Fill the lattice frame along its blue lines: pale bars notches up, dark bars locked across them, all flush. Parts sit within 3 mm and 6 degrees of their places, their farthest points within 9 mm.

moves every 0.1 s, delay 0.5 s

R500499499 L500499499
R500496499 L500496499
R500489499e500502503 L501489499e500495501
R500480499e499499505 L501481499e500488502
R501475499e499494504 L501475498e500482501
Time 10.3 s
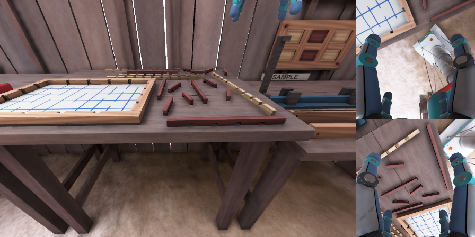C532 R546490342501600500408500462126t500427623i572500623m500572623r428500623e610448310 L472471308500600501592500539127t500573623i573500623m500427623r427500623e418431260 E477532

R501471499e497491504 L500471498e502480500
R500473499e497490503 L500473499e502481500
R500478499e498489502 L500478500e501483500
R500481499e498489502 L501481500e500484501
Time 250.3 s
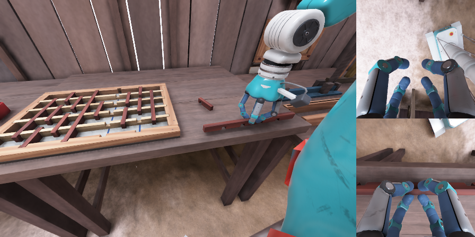C537 R556558326500600500416500554014t500487622i514500622m500514622r486500623e612459325 L392512235500600501538500592031t500522623i522500623m500478623r478500623e380454163 E457538

R444498510500477500500e463547528
R442499511500477500500e456543526
R442498511500477500500e450537522
R442499510500477501500e448529518
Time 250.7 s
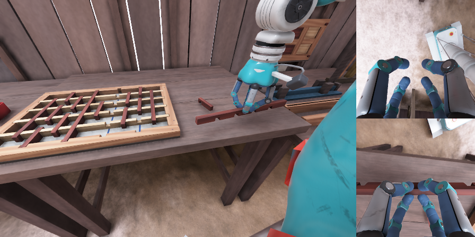C537 R546550328500600500410500543014t500487622i514500622m500514622r486500623e610458327 L392512235500600501538500592031t500522623i522500623m500478623r478500623e380454163 E457538

R443499510501477501500
R443499510501477500500
R442498510501477500500
R443498510500477500500
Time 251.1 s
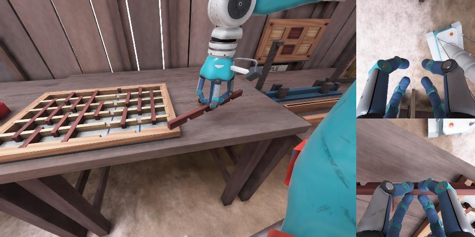C537 R522549333500600499401500511014t500487622i514500622m500514622r486500623e596478338 L392513235500600501538500592031t500522623i522500623m500478623r478500623e380454163 E457538

R443498511500477501500
R443499511501477501500
R442500510501477501500
R442501510501477500500t500523485m499467474
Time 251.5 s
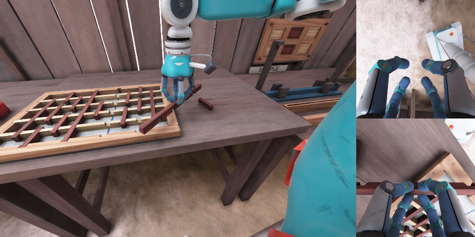C537 R497549337501600499403500476014t500487622i514500622m500514622r486500623e573488344 L392512235500600501538500592031t500522623i522500623m500478623r478500623e380454163 E457538

R444503511500477501500
R451504510500478502500
R460505508501480502500
R472504506501488501500
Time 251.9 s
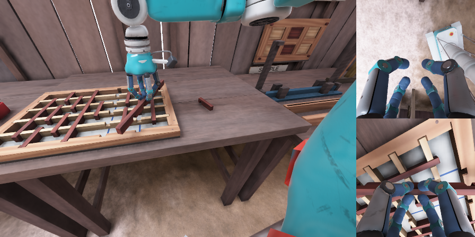C537 R473549342500600500416500445014t500487622i514500622m500514622r486500623e548491344 L392512235500600501538500592031t500522623i522500623m500478623r478500623e380454163 E457538

R483502504501496500500
R493500502
R499499500501500500500
hold
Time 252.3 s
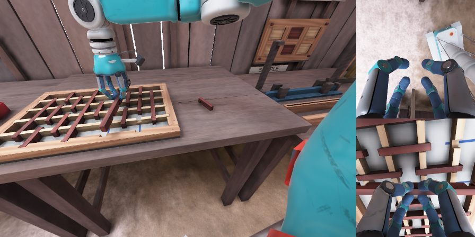C537 R450551345500600499439499421014t500487622i514500622m500514622r486500623e524490337 L392512235500600501538500592031t500522623i522500623m500478623r478500623e380454163 E457538

hold
R501500499500500499500
R502502499
R501505499499501500500
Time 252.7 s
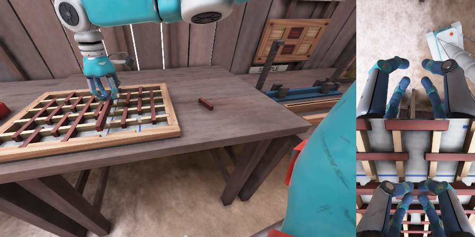C537 R443553347500600500445500416014t500487622i514500622m500514622r486500623e514489331 L392512235500600501538500592031t500522623i522500623m500478623r478500623e380454163 E457538

R502508500499501501500
R501508499i468500474m499467474r534500472
R500507499m499467474
R500507499m499467474
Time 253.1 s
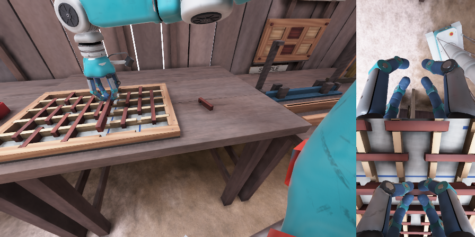C537 R443554347501600500445500416014t500487622i514500622m500514622r486500623e513489331 L392512235500600501538500592031t500522623i522500623m500478623r478500623e380454163 E457538

R501508500m499467474
R501508500m499467474
R501508500m499467474
R501510500m499467474
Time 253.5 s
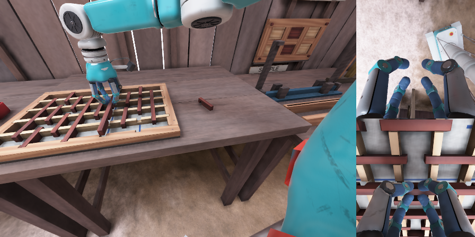C537 R443557347500600499445499417014t500487622i514500622m500514622r486500623e514491330 L392512235500600501538500592031t500522623i522500623m500478623r478500623e380454163 E457538

R501511499m499467474
R501508499m498467474
Rt500522485m498468474
Rm498467474
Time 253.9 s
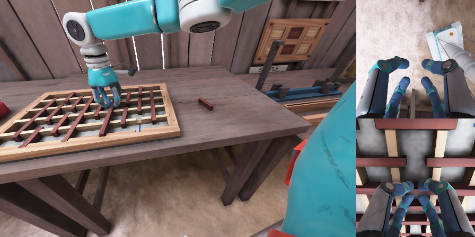C537 R443561347500600499445499417014t500487622i514500622m500514622r486500623e513493329 L392512235500600501538500592031t500522623i522500623m500478623r478500623e380454163 E457538

Rm498468474
Rm498468474
Rt500517490i474500482m499474482r527500481
R502504499t500506497i490500495m499490495r510500495
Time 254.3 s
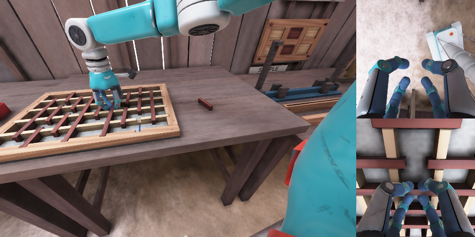C537 R443562347499600499445499417014t500487622i514500622m500514622r486500623e512494328 L392512235500600501538499592031t500522623i522500623m500478623r478500623e379454163 E457538

R502501499t500499500i501500500m500501500r499500500
R501500499t500498500i502500500m500502500r498500500
Rt500497500i503500500m500503500r497500500
Rt500497500i503500500m500503500r497500500
Ri503500500m500503500
R501499500t500498500i503500500r498500500
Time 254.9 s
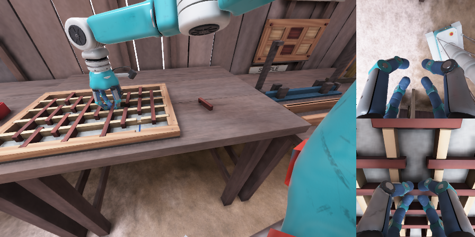C537 R443562347499600499445499417015t500486622i514500622m500514622r486500623e512494328 L392512235500600501538500592031t500522623i522500623m500478623r478500623e380454163 E457538

R501496500t500500499i501500500
R501492500
R500485499t500501500
R502480499t500498501i502500500m500502500r497500500
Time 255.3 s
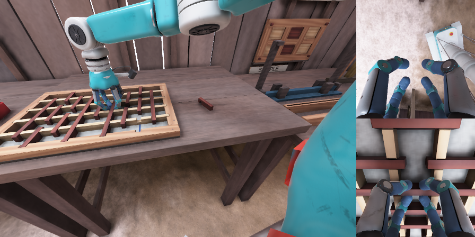C537 R443562347500600499445499417021t500483622i517500622m500517622r483500623e512494328 L392512235500600501538500592031t500522623i522500623m500478623r478500623e380454163 E457538

R508482500500503500500t500497501m500503500e512491511
R517488501500507500500t500496501i503500501m500503501r497500500
R530493503500512500500
R543496505500517500500
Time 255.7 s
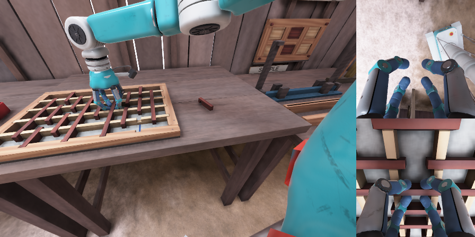C537 R444561347500600499445499417024t500482622i519500622m500519622r481500623e513493329 L392512235500600501538500592031t500522623i522500623m500478623r478500623e380454163 E457538

R552497506500522500500
R555498506499523500500
R557499506499524500500
R557499506500524500500
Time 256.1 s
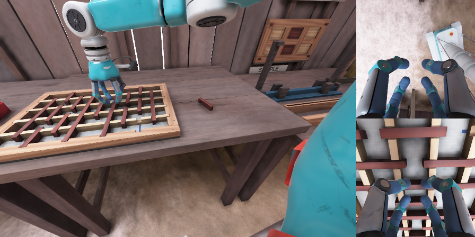C537 R448555347500600499439499421030t500479623i521500623m500522623r478500623e522491335 L392513235500600501538500592031t500522623i522500623m500478623r478500623e380454163 E457538

R557499506500524500500e555494506
R556499506499524500500
R556499506499523499500
R556500506500523499500
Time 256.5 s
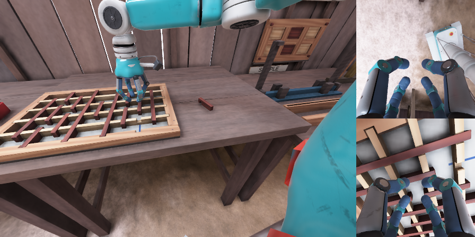C537 R470554350500600499417499444031t500478623i522500623m500522623r478500623e546492343 L392513235500600501538500592031t500522623i522500623m500478623r478500623e380454163 E457538

R556501506500524500500
R555502506500524500500
R549504506500520500500
R540504505500516500500
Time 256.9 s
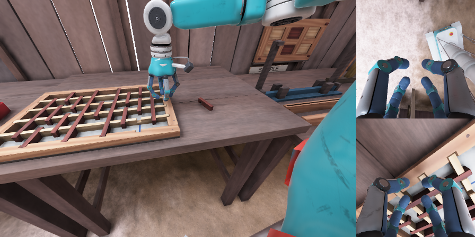C537 R491554353499600500404499472031t500478623i522500623m500522623r478500623e563490345 L392513235500600501538500592031t500522623i522500623m500478623r478500623e380454163 E457538

R528503503500512500500
R517502501500507499500
R508501500500503499500
R503500500500501500500
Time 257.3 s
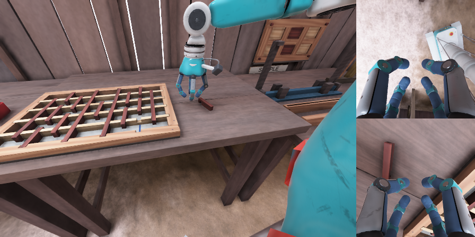C537 R515555356499600500400500507031t500478623i522500623m500522623r478500623e585485341 L392513235500600500538500592031t500522623i522500623m500478623r478500623e380454163 E457538

R501499500
hold
hold
hold
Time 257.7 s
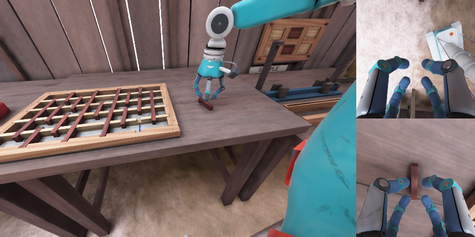C537 R528557358500600500403500526031t500478623i522500623m500522623r478500623e595481338 L392513235500600501538500592031t500522623i522500623m500478623r478500623e380454163 E457538

hold
R499499500
hold
hold
hold
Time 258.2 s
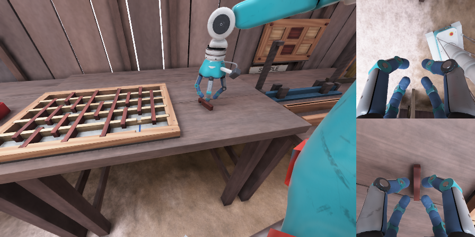C537 R529557358500600500404500527031t500478623i522500623m500522623r478500623e595481338 L392513235500600501538500592031t500522623i522500623m500478623r478500623e380454163 E457538

R501498498
R501498497500501500500
R501503498
R500510499
R500512499
R500511499t500504500i496500500m500495500r504500500
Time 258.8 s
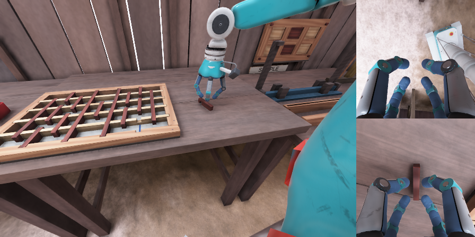C537 R528558358500600500404500526031t500478623i522500623m500522623r478500623e595481338 L392513235500600501538500592031t500522623i522500623m500478623r478500623e380454163 E457538

R500507500t500505500i495500500
R501504500t500505500i495500500m500494500r504500500
Rt500505500i495500500m500494500r505500500
Rt500505500i495500500m500494500r505500500
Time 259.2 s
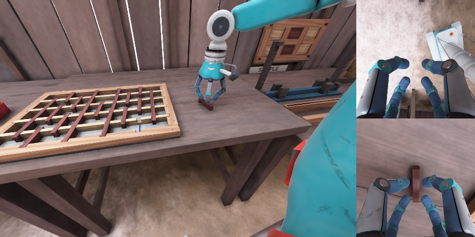C537 R528560357500600500404500527031t500478623i522500623m500522623r478500623e595482338 L392513235500600501538500592031t500522623i522500623m500478623r478500623e380454163 E457538

Rt500499500i494500500m500494500r505500500
Rt500505498i492500497m500492496r507500497
R500498499t500515491i479500487m500478486r520500488
R500494499t500524485i469500476m500468475r531500477
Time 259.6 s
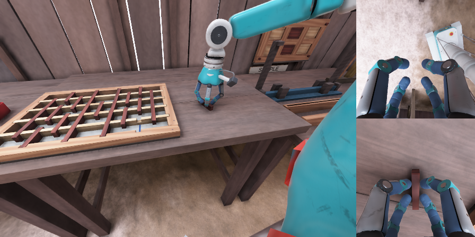C537 R528563357500600500404500527023t500482623i518500623m500518623r481500623e594484338 L392513235500600501538500592031t500522623i522500623m500478623r478500623e380454163 E457538

R500488500t500525483i467500473m500466473r533500474
R501481500m500467472
R499476499
R493477495500501500500
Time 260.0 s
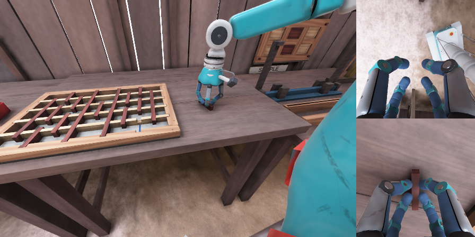C537 R528563357500600500404500527018t500483623i515500624m500515624r484500624e594484338 L392513235500600501538500592031t500522623i522500623m500478623r478500623e380454163 E457538

R486482490500502500500
R473487482500504500500
R462491476500506500500
R453495471500507500500e463517512
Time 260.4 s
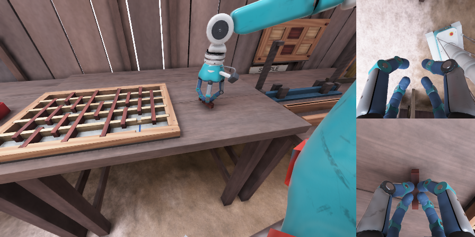C537 R528558357500600500404500527012t500487622i513500622m500513623r485500622e595480338 L392513235500600501538500592031t500522623i522500623m500478623r478500623e380454163 E457538

R450498468500508500500e457521510
R449499467500508500500e452523507
R449500467500508501500
R449502467500508501500
